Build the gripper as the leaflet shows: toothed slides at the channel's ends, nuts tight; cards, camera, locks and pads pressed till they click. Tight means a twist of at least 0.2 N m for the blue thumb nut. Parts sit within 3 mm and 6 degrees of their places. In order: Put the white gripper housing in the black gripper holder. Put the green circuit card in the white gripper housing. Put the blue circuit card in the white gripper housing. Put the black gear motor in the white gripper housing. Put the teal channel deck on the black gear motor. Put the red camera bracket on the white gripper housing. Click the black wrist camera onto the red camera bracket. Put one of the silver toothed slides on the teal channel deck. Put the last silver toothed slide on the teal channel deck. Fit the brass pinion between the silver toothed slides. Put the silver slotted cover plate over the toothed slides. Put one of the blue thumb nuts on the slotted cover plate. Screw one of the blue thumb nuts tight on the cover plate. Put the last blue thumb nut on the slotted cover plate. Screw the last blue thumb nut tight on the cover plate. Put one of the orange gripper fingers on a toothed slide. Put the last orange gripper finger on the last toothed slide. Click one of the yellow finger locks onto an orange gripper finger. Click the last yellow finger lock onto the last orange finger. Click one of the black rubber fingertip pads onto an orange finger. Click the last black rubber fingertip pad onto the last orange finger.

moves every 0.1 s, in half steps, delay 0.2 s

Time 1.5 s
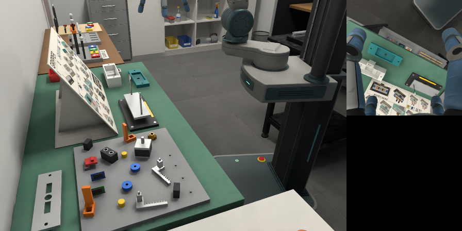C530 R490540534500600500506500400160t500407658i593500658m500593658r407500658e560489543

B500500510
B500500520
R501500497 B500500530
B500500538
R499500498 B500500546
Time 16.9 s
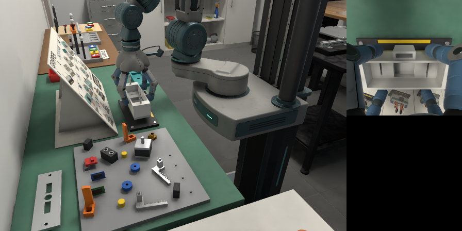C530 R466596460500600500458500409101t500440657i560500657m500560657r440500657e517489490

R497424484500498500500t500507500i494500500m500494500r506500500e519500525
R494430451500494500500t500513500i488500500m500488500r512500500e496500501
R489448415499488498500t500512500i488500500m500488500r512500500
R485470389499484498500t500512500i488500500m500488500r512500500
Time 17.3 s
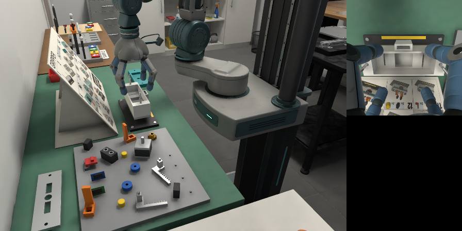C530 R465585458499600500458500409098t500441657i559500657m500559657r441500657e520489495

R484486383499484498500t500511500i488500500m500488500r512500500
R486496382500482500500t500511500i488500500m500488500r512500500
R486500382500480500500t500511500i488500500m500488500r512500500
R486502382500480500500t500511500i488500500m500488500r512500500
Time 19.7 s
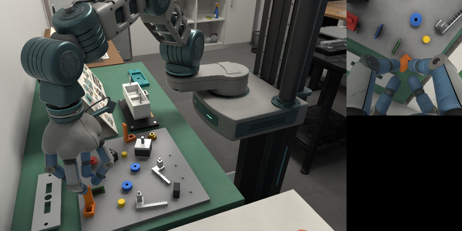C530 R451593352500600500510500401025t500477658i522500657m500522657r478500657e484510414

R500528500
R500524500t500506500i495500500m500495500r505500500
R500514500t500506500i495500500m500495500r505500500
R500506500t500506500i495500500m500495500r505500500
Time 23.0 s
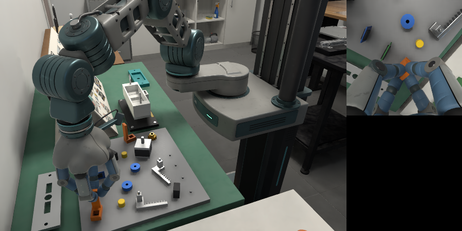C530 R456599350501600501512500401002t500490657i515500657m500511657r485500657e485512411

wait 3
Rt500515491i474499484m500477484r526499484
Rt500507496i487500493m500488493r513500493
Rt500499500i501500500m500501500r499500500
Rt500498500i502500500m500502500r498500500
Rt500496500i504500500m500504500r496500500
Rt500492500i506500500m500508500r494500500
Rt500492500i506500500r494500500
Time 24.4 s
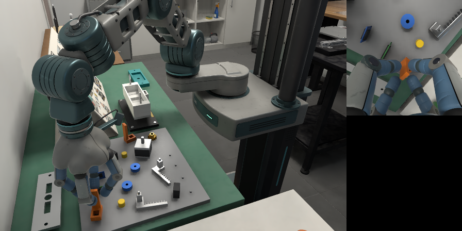C530 R456599350501600501512501401022t500480657i522500657m500521657r478500657e485512411

R500478500
R501470502t500498500i501500500m500502500r499500500
R496460514501514502500
R491450535501534502500m500501500
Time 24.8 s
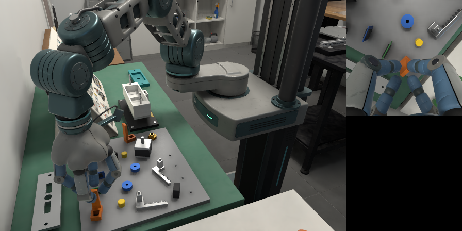C530 R456595350501600501512500401023t500479657i521500657m500521657r479500657e485511412

R486476545500558500500
R485530543500580500500
R488568532501568502500
R493574523501534502500
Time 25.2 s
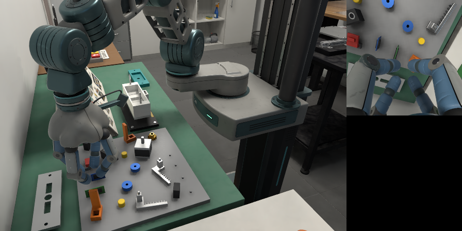C530 R453592358500600500473500404025t500478657i522500657m500522657r478500657e485506418

R495550517
R498522507
hold
hold
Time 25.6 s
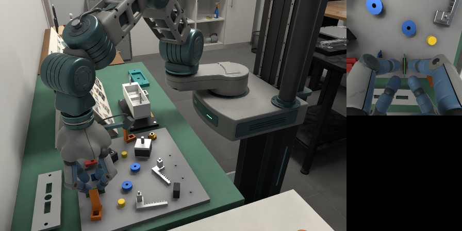C530 R452603361500600501459500409025t500478657i522500657m500522657r478500657e484508418

hold
R498510501
R500518500
R500522500497500499500
R500516500t500504500i495500500m500495500r505500500
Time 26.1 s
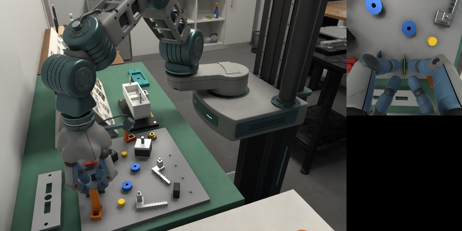C530 R452605361500600501459500409025t500478657i522500657m500522657r478500657e484509418

R498510501
R500506500t500504500i495500500m500495500r505500500
R500504500t500504500i495500500m500495500r505500500
R500502500t500504500i495500500m500495500r505500500
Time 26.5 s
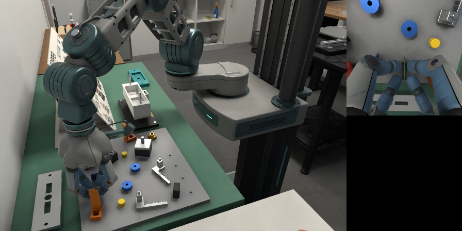C530 R452608361500600499459499409018t500481657i518500657m500518657r482500657e483509418

R500502500t500505500i499500500m500499500r500500499
Rt500504498i493500496m500493496r508500496
Rt500511493i480500488m500481488r520500488
Rt500518488i470500480m500470480r530500481
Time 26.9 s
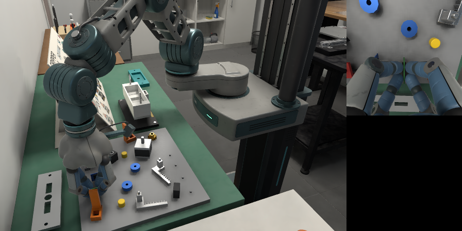C530 R452608361500600499459499409012t500485658i516500658m500516658r484500658e483509417

Rt500519488i469500479m500470479r530500479
R500498500t500515491i472500481m500474482r528500481
R500496500t500513492i476500483m500477484r524500483
R500488500t500513492i475500483m500476484r525500483
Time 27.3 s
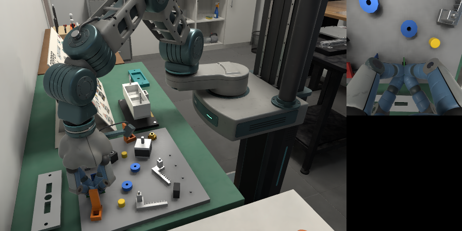C530 R452608361500600499459499409002t500489654i511500655m500510655r489500655e483509417

R500476500t500514491i474500482m500475483r526500482
R500462500
R500450500
R503442516
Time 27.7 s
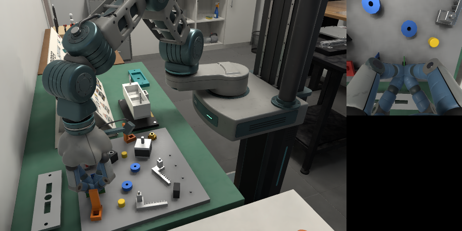C530 R452604361500600499459499409001t500489654i510500655m500510655r489500655e484508419

R508438542
R512434566
R515428579
R516430588
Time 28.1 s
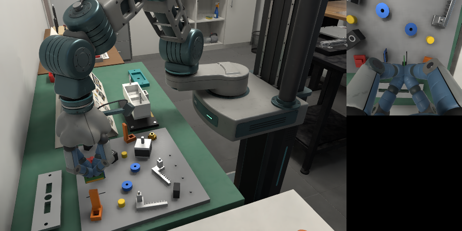C530 R453594364500600499459499409002t500489654i510500655m500510655r489500655e486503424

R518436595
R519446603499500498500
R521458607
R520470612499500498500
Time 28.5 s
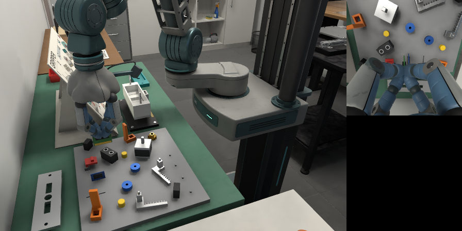C530 R457579382499600499459499409002t500489654i511500655m500510655r489500655e492494443

R521482614
R521492614499502496500
R521498615
R521500615e545498592
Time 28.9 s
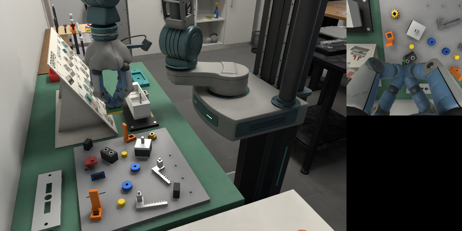C530 R461572408500600497459497409002t500489654i511500655m500510655r489500655e503489470

R523502615499500498500
R523510615
R522520611499500498500
R516536590
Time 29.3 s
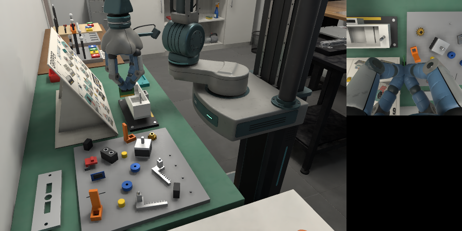C530 R466573432501600495458496409002t500489654i511500655m500511655r489500655e515489488

R510556558
R504560528
R501550510
R501530504
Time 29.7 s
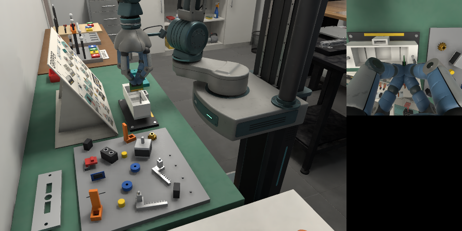C530 R469582448501600495458496409002t500489654i511500655m500511655r489500655e520490494

R500512500500500500500
hold
hold
hold
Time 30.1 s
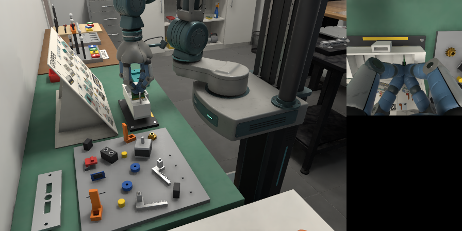C530 R469587449502600495458496409002t500489654i511500655m500511655r489500655e518489493

R500512500496502499500e491498505
R500524500493502498500e486496503
R499530504493500498500e485498499
R500528500e486500496
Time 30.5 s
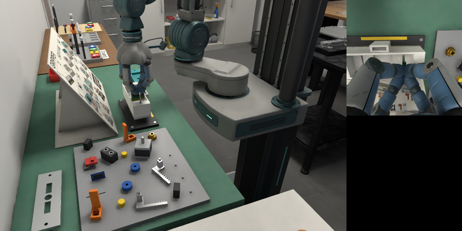C530 R469590449502600493457494410002t500489654i511500655m500511655r489500655e517489493

R500518500
hold
hold
hold
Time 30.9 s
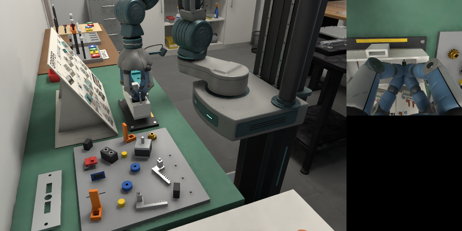C530 R469594449503600491458493410002t500489654i511500655m500511655r489500655e515489492

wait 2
R499504498
R499508498
R500510500
R500512500
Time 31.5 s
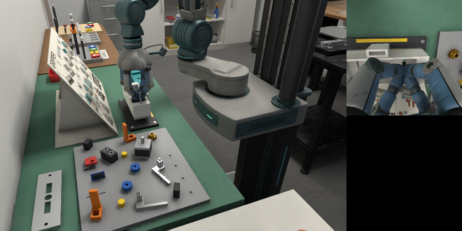C530 R469594449503600491458493410002t500489654i511500655m500511655r489500655e514489492

R500516500
R499518498
R499516498
R500500500
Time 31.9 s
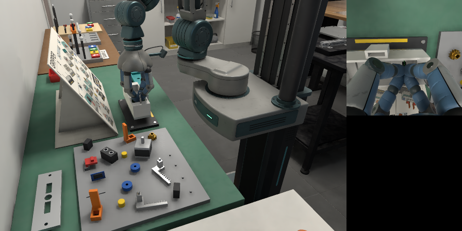C530 R469596449502600491458493410002t500489654i511500655m500511655r489500655e514489492

hold
hold
hold
hold
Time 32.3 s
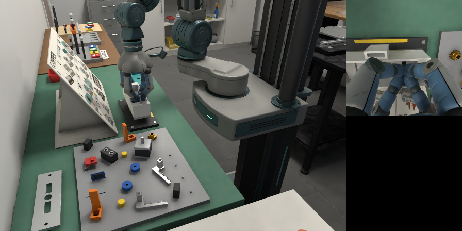C530 R469596449503600491458493410002t500489654i511500655m500511655r489500655e514489492

hold
R500500500
R498498501t500511494i479500486m500479486r521500486
R499494498510500503500t500502499i492500495m500493495r508500495
R502492495517500505500t500495502i505500501m500505501r495500501
R502494493514500504500t500493503i508500502m500508502r493500502
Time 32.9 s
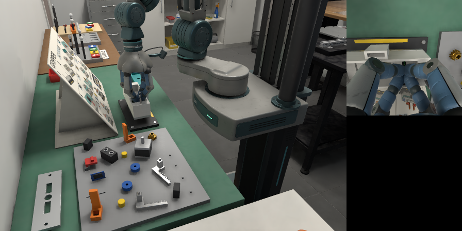C530 R469595449502600492458494410002t500489654i511500655m500511655r489500655e514489492

R501498497t500493503m500507503r493500502
Rt500497502
hold
Ri502500501m500502501
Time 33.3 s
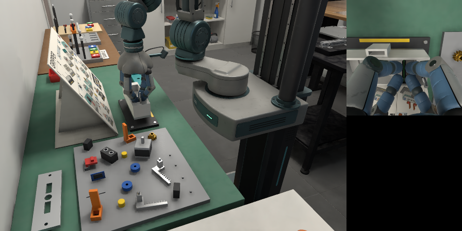C530 R470595449500600500458500409016t500482658i517500657m500517657r482500657e513489490

Rt500502499i499500500m500499499r501500499
Rt500508496i490500495m500489495r511500495
R501500497t500515492i479500488m500479488r522500488
R501500497t500519488i472500481m500472481r529500481
R501500497t500496503i505500504m500504504r495500504
